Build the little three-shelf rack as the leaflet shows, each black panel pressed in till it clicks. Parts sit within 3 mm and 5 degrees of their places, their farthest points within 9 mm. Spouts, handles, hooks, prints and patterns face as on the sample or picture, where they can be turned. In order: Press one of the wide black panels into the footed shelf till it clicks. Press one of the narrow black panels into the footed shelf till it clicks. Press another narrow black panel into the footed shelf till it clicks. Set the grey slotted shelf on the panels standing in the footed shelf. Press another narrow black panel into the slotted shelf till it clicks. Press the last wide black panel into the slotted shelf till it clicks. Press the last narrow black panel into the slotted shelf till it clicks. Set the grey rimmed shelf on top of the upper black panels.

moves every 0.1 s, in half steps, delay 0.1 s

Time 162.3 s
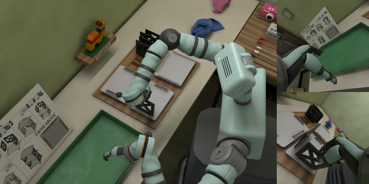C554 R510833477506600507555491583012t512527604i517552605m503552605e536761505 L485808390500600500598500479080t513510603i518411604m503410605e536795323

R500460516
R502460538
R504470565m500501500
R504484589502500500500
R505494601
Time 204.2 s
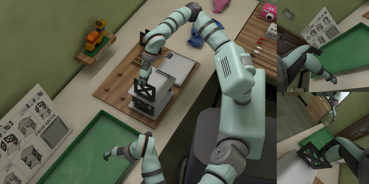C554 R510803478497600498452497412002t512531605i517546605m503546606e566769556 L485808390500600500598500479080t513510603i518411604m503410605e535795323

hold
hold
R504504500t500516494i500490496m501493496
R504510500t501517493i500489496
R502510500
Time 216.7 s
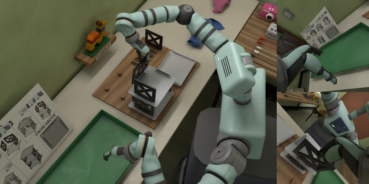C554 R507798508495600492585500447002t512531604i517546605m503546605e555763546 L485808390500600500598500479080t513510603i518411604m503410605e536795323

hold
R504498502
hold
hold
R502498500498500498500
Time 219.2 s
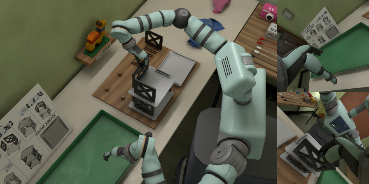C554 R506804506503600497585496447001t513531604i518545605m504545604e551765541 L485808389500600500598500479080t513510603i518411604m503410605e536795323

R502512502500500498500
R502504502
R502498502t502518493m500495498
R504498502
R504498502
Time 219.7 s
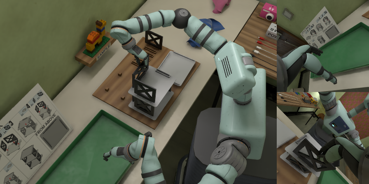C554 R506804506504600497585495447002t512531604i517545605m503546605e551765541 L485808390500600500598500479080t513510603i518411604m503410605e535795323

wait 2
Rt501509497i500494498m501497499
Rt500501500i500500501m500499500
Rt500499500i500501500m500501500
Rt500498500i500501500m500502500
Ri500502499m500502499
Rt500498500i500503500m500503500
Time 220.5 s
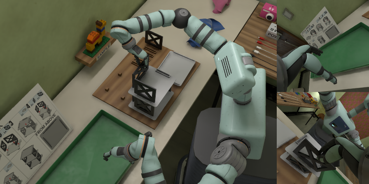C554 R506804506504600497585495447006t512529604i518547605m503548605e551765541 L485808390500600500598500479080t513510603i518411604m503410605e536795323

Rt500497500i500504500m500503500
Rt500498500m500504500
Rt501499500i500503500m500503500
hold
R504496500
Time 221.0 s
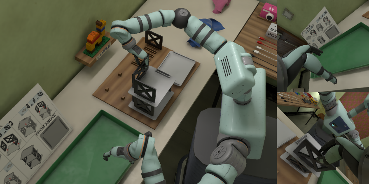C554 R506804506504600497585495447013t512526604i518552605m503552605e551765541 L485808390500600500598500479080t513510603i518411604m503410605e536795323

R502492500
R504482502500502500500
R503468506500504500500
R508462523500510502500t500499500
R514468545500522502500
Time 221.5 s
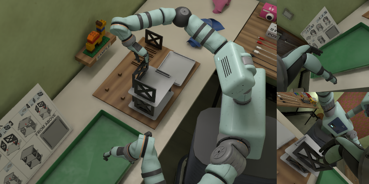C554 R506799507503600497583495445013t512526604i518552605m503553605e551762541 L485808390500600500598500479080t513510603i518411604m503410605e536795323

R518482568500536500500
R522500586502546500500
R527512597502550500500
R527516601502552500500
R527516601502554500500
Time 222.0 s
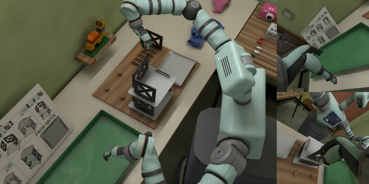C554 R511798529501600497556496417014t512526604i518552605m503553605e564764554 L485808390500600500598500479080t513510603i518411604m503410605e536795323

R527516599502554500500
R527516599502554500500
R525514599502554500500
R525514599502554500500
R525516599502554500500
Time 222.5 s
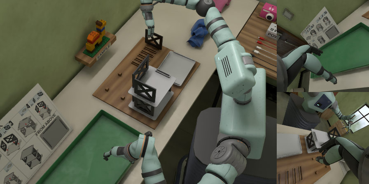C554 R517803558500600497506497400014t512526604i518552605m503553605e581769565 L485808390500600500598500479080t513510603i518411604m503410605e536795323

R525516599502552498500
R525516599504552498500
R524520591504550500500
R521530578502544500500
R515546558502532500500
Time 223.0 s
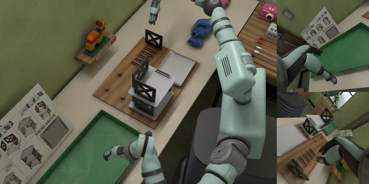C554 R524809585500600499458499409014t512526604i518552605m503553605e591771568 L485808390500600500598500479080t513510603i518411604m503410605e535795323

R509564533502518500500
R505574515502508500500
R502574502
R502558498
R502532498
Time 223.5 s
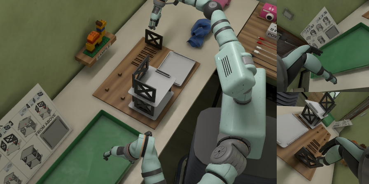C554 R525828592500600499446499416014t512526604i518552605m503553605e592778569 L485808390500600500598500479080t513510603i518411604m503410605e535795323

R502512496
R502502496
R502498496
hold
hold
hold
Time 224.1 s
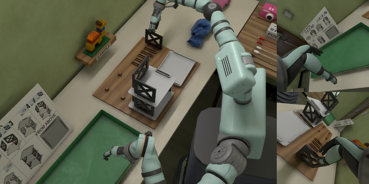C554 R525832592500600500447500415014t512526604i518552605m503553605e593780570 L485808390500600500598500479080t513510603i518411604m503410605e535795323

hold
hold
R500496496
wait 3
R502500498
R500506498
R500514496
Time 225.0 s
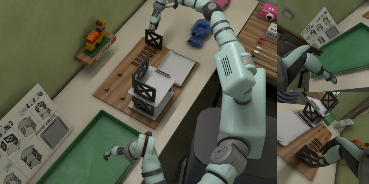C554 R525832592500600500447500415014t512526604i518552605m503553605e592780570 L485808390500600500598500479080t513510603i518411604m503410605e535795323

R502518496
R502516498
R502514498
R502510498
R502506498
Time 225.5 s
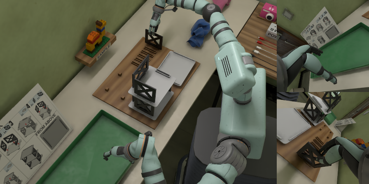C554 R525838591500600500447500415014t512526604i518552605m503553605e592783570 L485808390500600500598500479080t513510603i518411604m503410605e535795323

hold
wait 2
Rt500504500i500495500m500495500
hold
Rt500504500i500495500m500495500
Rt500504500i500495500m500495500
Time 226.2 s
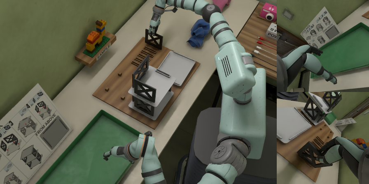C554 R525838592500600500447500415008t513528604i518549605m503549605e592783570 L485808390500600500598500479080t513510603i518411604m503410605e535795323

Rt500504500i500495500m500495500
Rt500501500i500497500m501500500
Rt501506498i500496498m501499499
Rt501512496i499494497m501498498
Rt502515495i499492496m500496498
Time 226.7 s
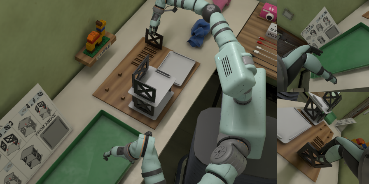C554 R525838592500600500447500415004t513529605i518545606m504546606e592783570 L485808390500600500598500479080t513510603i518411604m503410605e535795323

Rt501513495
R502494498t501513495i500491496m500495498
R502492498
R502480496
R502462496
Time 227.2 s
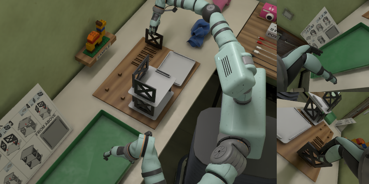C554 R524838592500600500447500415002t513531604i518545605m504546605e592783570 L485808390500600500598500479080t513510603i518411604m503410605e535795323

R503446488
R504434476
R506432456498500498500
R506442432
R508450416498500498500
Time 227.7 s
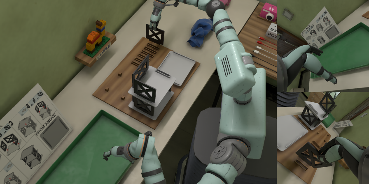C554 R525824586500600500447500415002t513531604i518545605m504546605e597776570 L485808390500600500598500479080t513510603i518411604m503410605e535795323

R511454407498500498500
R511458403496500496500
R509458402
R509460404496498498500
R509460404496498498500
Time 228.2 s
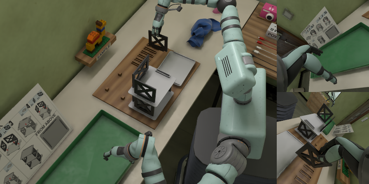C554 R527812562503600499446501416002t513531604i518545605m504546605e607768569 L485808390500600500598500479080t513510603i518411604m503410605e535795323

R509458402496500498500t502514495i499492497
R509458402496500498500
R509458402496500496500e488490497
R509458404
R509462408496498498500
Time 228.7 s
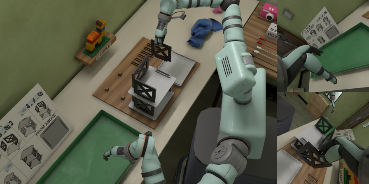C554 R530802535506600497447501415002t513531604i518546605m504546605e609764568 L485808390500600500598500479080t513510603i518411604m503410605e535795323

R508470416
R506484436496500498500
R504502460
R504510480
R503508492
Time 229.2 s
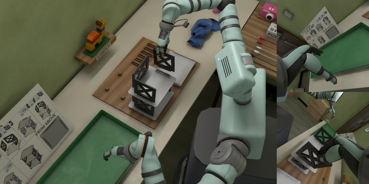C554 R531797516508600495447501415002t513531604i518546605m504546605e604764568 L485808390500600500598500479080t513510603i518411604m503410605e535795323

R502504498
hold
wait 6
R502498500
hold
hold
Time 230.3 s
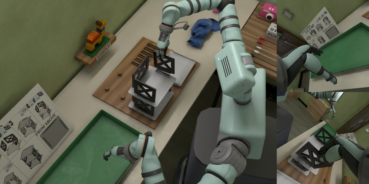C554 R531799515508600495447500415002t513531604i518546605m504546605e604764568 L485808390500600500598500479080t513510603i518411604m503410605e535795323

R502500500
R502502500500500502500t503513495m500494497
R502502500500502504500
R502502498
R502504498500500502500
R502508498500500502500
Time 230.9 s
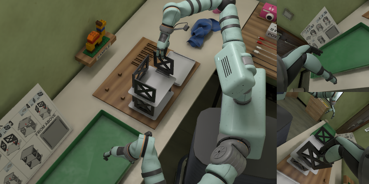C554 R531800515507600495446499416002t514531604i518546605m503545605e605764568 L485808390500600500598500479080t513510603i518411604m503410605e535795323

R502506498502500504500
R502504500503500506500
R504506498505500507500
R508506497505500509500
R508508497503500506500t500513495i498490496m500496498
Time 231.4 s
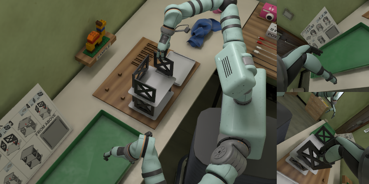C554 R531801515502600497446499416002t515531604i518546605m503545605e606764568 L485808390500600500598500479080t513510603i518411604m503410605e535795323

R508510497504500504500
R506508501
hold
hold
R502502502
R500498502
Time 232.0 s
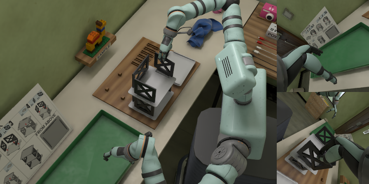C554 R533802514498600499446498416001t513531604i516546605m503545604e608763568 L485808390500600500598500479080t513510603i518411604m503410605e535795323

R497492506496500496500
R495486506495500491500
R493484505495500489500t500512496
R496488504495500491500
R500492500496500496500
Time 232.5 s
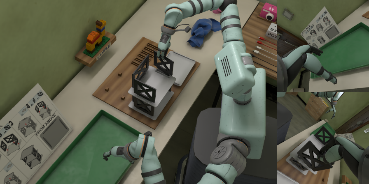C554 R531800515504600496446499416002t513531604i516546605m503545605e606764568 L485808390500600500598500479080t513510603i518411604m503410605e535795323

R502496500498500498500
hold
hold
R500498498498498500500
R500498498496494498500
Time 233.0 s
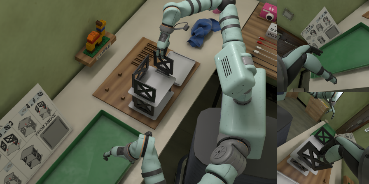C554 R531799515507600494446498416002t513531604i516546605m503545605e605764568 L485808390500600500598500479080t513510603i518411604m503410605e535795323

R502498498496492498500
R502498498496492498500
R502498498496492498500
R502498500496492498500
R502504500
